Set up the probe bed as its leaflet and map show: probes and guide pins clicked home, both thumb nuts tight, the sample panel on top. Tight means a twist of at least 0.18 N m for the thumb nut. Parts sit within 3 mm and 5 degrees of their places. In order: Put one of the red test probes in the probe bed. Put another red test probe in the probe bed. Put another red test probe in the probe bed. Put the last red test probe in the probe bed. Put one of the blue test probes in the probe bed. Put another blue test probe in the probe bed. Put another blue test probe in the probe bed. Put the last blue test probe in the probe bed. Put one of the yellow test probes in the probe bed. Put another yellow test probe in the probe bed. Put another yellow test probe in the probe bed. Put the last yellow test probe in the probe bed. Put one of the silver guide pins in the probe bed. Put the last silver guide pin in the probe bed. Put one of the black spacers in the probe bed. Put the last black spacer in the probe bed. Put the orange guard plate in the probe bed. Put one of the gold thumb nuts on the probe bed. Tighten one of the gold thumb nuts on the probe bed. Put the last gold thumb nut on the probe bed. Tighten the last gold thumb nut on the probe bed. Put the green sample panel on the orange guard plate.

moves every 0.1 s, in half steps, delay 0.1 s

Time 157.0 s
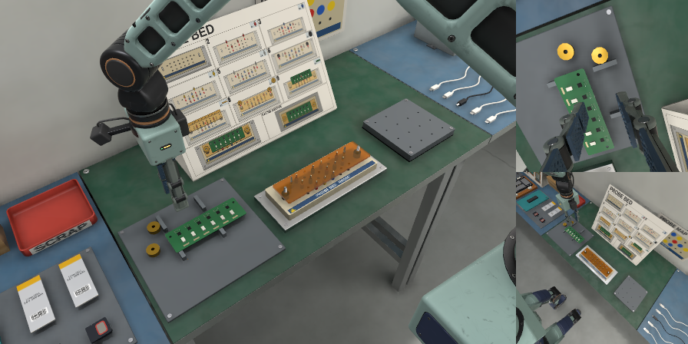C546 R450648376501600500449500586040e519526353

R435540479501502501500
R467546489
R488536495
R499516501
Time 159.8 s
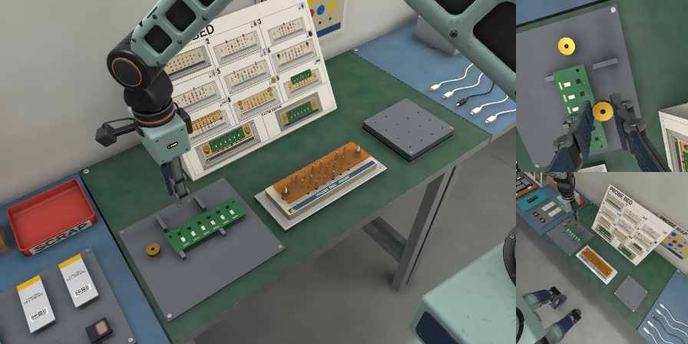C546 R456648379499600500440499580025e520525355

R602500539499460499500
R601500538499460499500
R604500541499458499500
R599500539499458499500
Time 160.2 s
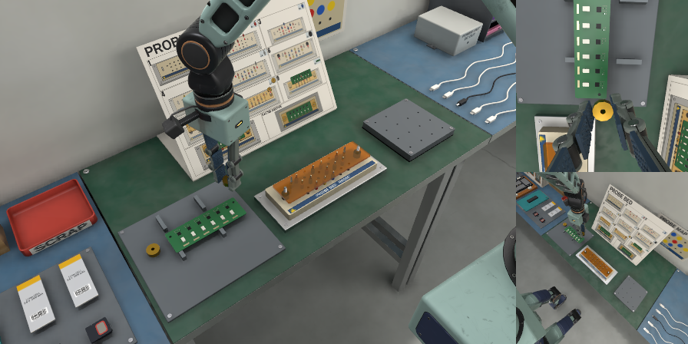C546 R479648388500600500419500558025e534517362

R602500539499458499500
R601500538500458500500
R604500541501458499500
R602500539500458497500
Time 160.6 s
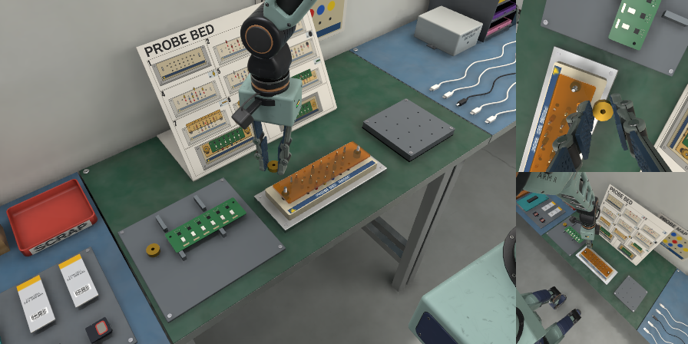C546 R502648397499600500404499529025e550512368

R602500539499458499500
R601500541499458499500
R602500539499460499500
R601500538499464499500
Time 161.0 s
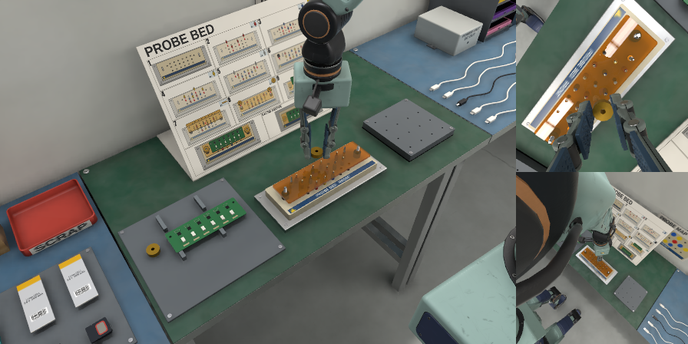C546 R524648406500600500400500497025e566510373

R594500537500468500500
R575506528500478500500
R555510520500486500500
R529508510
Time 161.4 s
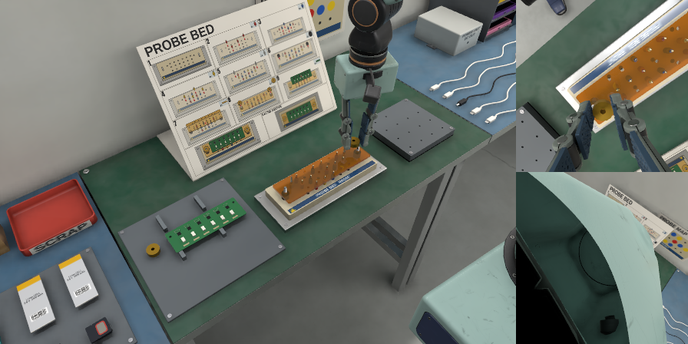C546 R543649413500600500403500477025e581510376

R507506504
hold
hold
hold
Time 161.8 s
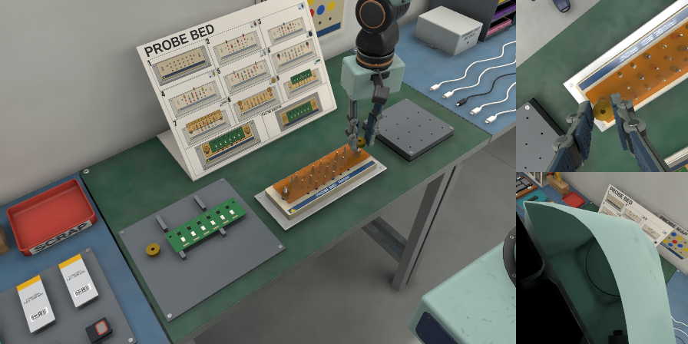C546 R545650414500600500403500475025e584511377

R501502501
R502504504
R500508503e492502503
R500510500
R499514499
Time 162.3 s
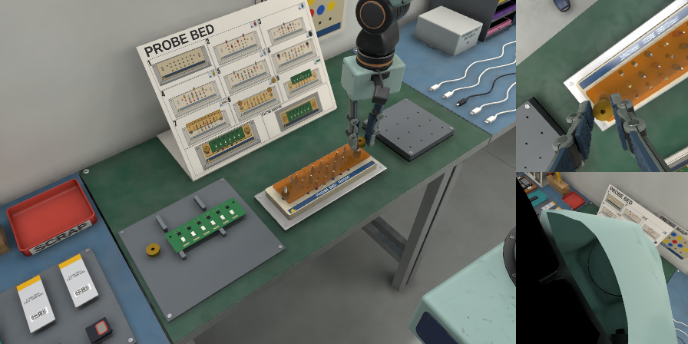C546 R545651415500600500403500475025e583511377

R499520499
hold
hold
hold
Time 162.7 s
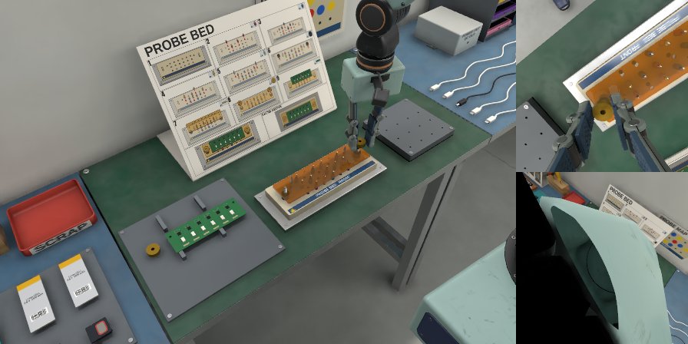C546 R545652415500600501403500475025e582511377

R499510499
R499502499
R500496497
R501488499
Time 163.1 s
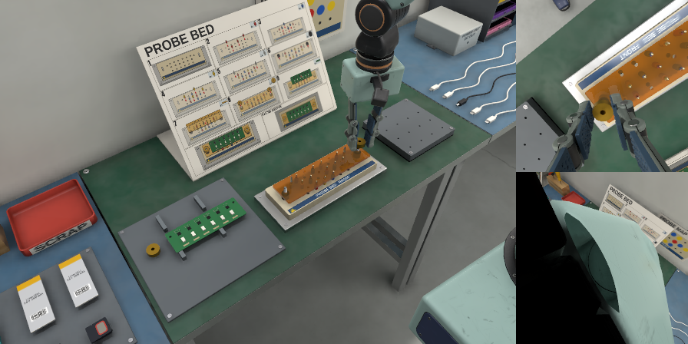C546 R545652415500600500403500475025e582512377

R500488500
hold
hold
hold
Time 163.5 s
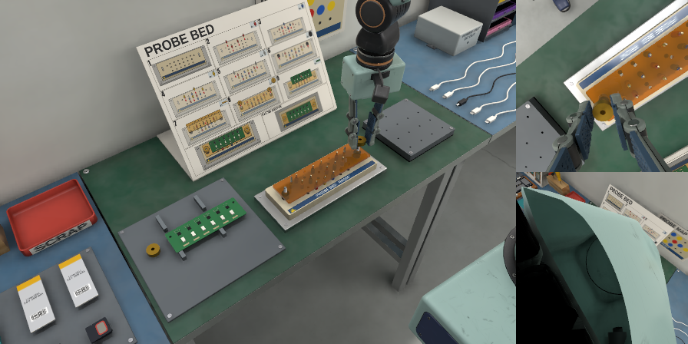C546 R545650415500600500403500475025e583511377

R500502500
R499504499
R499508499
R500512500
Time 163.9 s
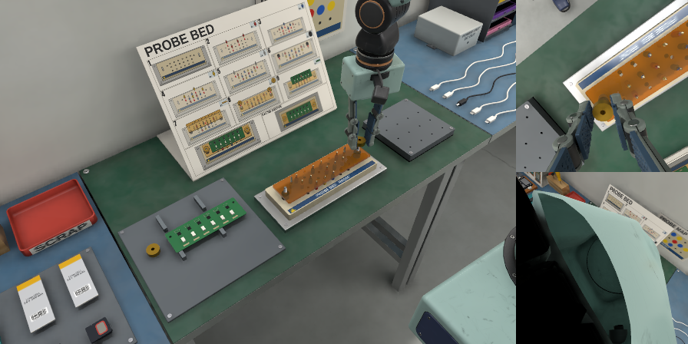C546 R545651415500600500403500475025e583511377

R500514500
R500514500
R500510500
hold
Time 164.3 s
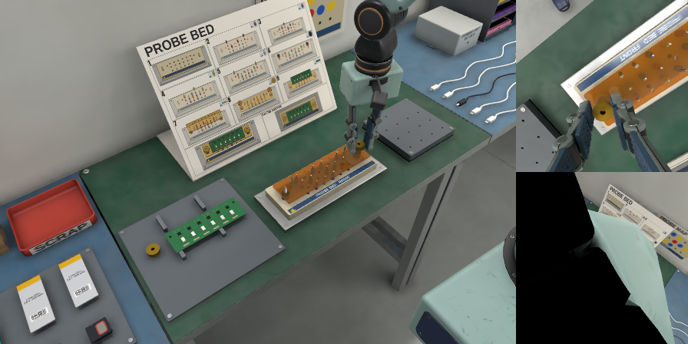C546 R545654415500600500403500475025e582513378

hold
R500504500
R500506500
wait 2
R500504500
R500500500500500500514
R500500500500500500503
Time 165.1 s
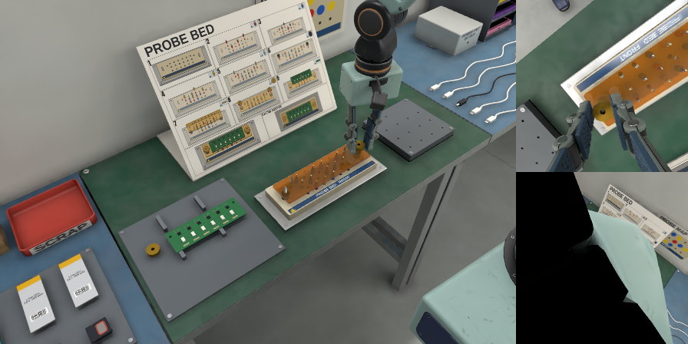C546 R545654415500600500403500475024e582513378

hold
R499500504
R498500509
hold
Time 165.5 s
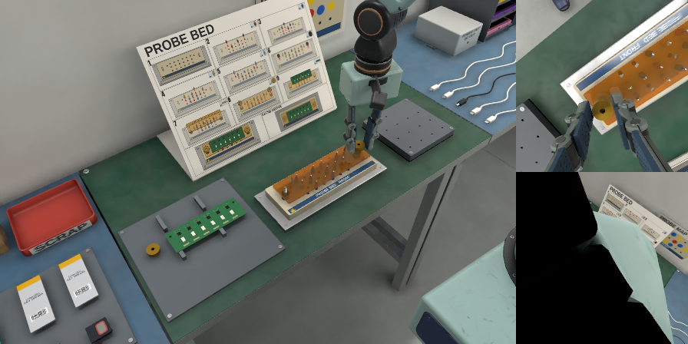C546 R545654416500600500403500475028e582513379

R499500501500500500489
hold
hold
hold
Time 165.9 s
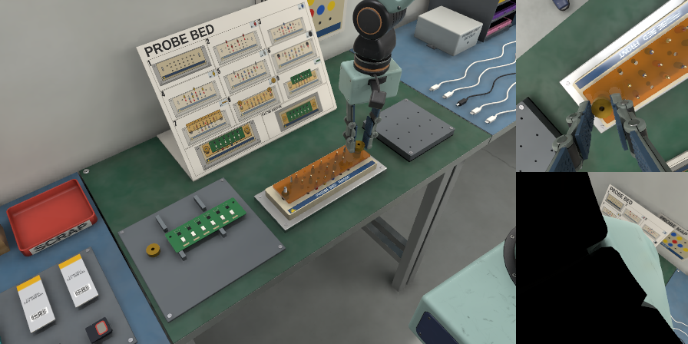C546 R544654416500600500403500475025e582513379

R500500500500504500500
R500500500500526500500
R500502500500554500500
R499502499500582500500
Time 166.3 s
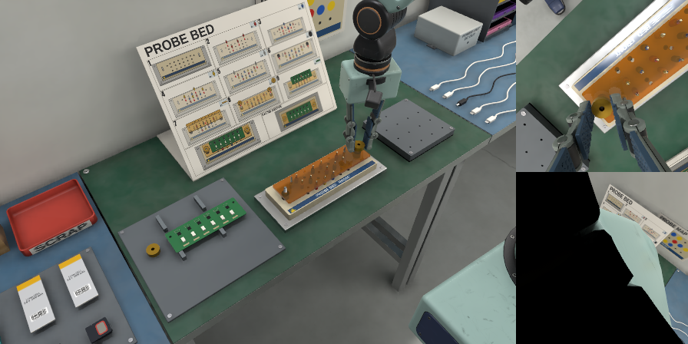C546 R545654416500600500401500489025e581513379

R499502499500600500500
R499502499501606499500
R499502499501610499500
R499502499500608500500
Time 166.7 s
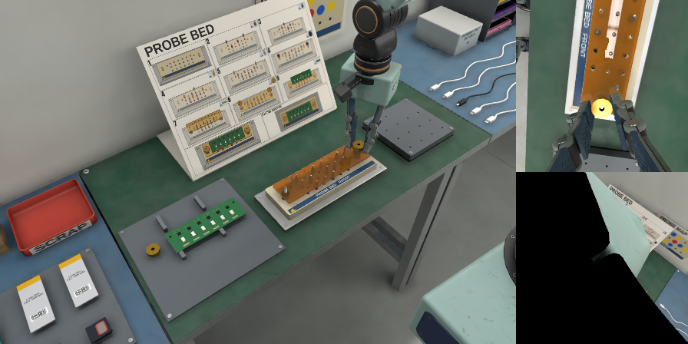C546 R545654416500600500420500560025e574511376

R499502499500608500500
R499500499500608500500
R497500500500606500500
R497500500501606499500e453500484
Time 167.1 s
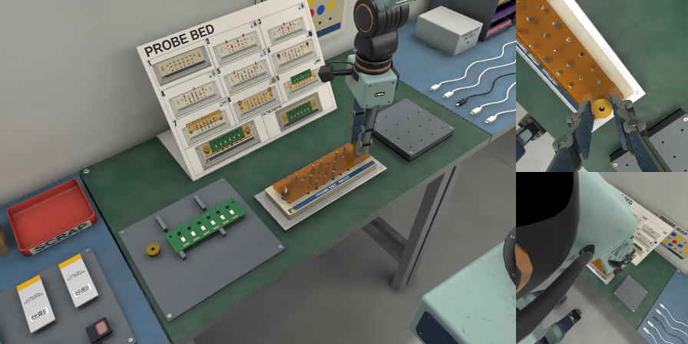C546 R545654416500600500490500599025e566510374

R497500500501608499500
R497500500500610500500
R497500500500606500500
R497500500501606499500
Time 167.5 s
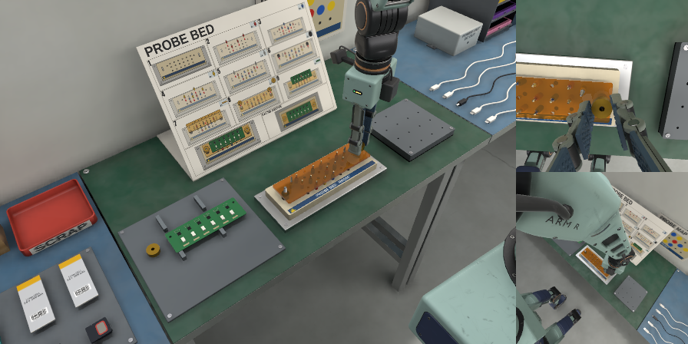C546 R545654416500600500566501575025e558510371

R497500500501608499500
R497500500500608500500
R497498500500606500500
R497498500501608499500
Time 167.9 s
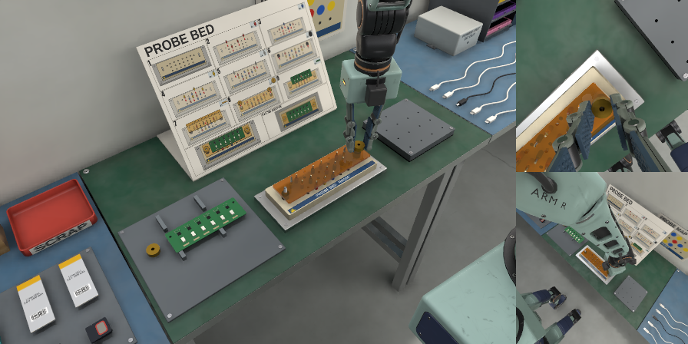C546 R545654416500600499600500503024e550511368

R497498500501608499500e454512479
R497498500501608499500
R497498500501608499500
R497498500500606500500
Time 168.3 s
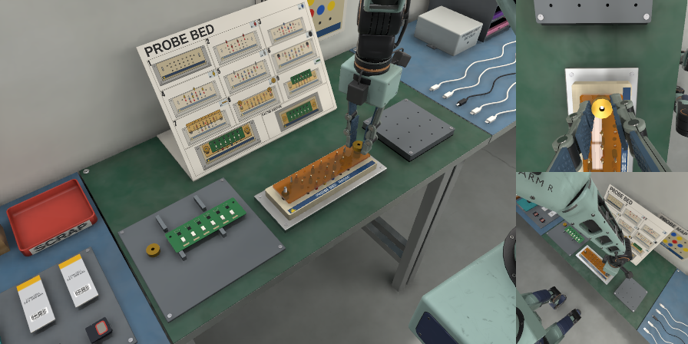C546 R545654416500600500570500429024e541514364

R497498500500608500500
R497498500501610499500
R497498500501606499500
R497498500500606500500
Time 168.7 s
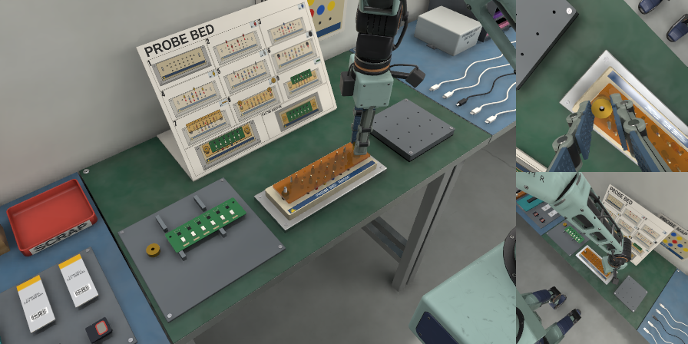C546 R545654416500600500495500400024e532517360

R497496500500602500500e462524482
R497496500500578500500
R497496500500554500500
R497496500500526500500
